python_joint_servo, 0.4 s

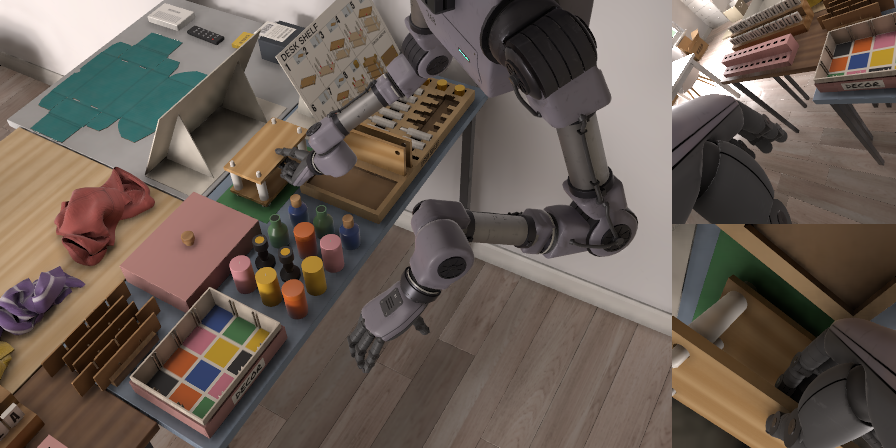R joints -15 11 77 124 45 95, 323 -459 103, 58 -81 6, 2 -6 -100, 4, tips 15 39 124, 21 57 125, 5 57 124, -12 43 56, -28 40 50. L joints -22 12 136 8 -80 0, 333 300 322, -6 7 -100, -99 13 7, 96, tips 15 12 123, 26 -105 124, 5 -106 125, -16 -106 122, -40 -102 103. Torso joints 726. Base. Camera 564 931 1377, -17 -65 -75, -93 35 -9
right.servo_j([-0.255, 0.196, 1.350, 2.156, 0.793, 1.661])
right.gripper.move(0.004)
right.move_thumb(0.015, 0.039, 0.124)
right.move_index(0.021, 0.057, 0.125)
right.move_middle(0.005, 0.057, 0.124)
right.move_ring(-0.012, 0.043, 0.056)
right.move_little(-0.028, 0.040, 0.050)
left.servo_j([-0.381, 0.213, 2.376, 0.144, -1.403, 0.006])
left.gripper.move(0.096)
left.move_thumb(0.015, 0.012, 0.123)
left.move_index(0.026, -0.105, 0.124)
left.move_middle(0.005, -0.106, 0.125)
left.move_ring(-0.016, -0.106, 0.122)
left.move_little(-0.040, -0.102, 0.103)
torso.move(0.726)
base.move(0.000, 0.000, 0.000)

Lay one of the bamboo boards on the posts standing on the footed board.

right.servo_j([-0.256, 0.197, 1.351, 2.157, 0.793, 1.660])
right.gripper.move(0.007)
right.move_thumb(0.015, 0.037, 0.124)
right.move_index(0.021, 0.059, 0.125)
right.move_middle(0.005, 0.059, 0.124)
right.move_little(-0.027, 0.039, 0.051)
base.move(0.000, 0.000, 0.001)
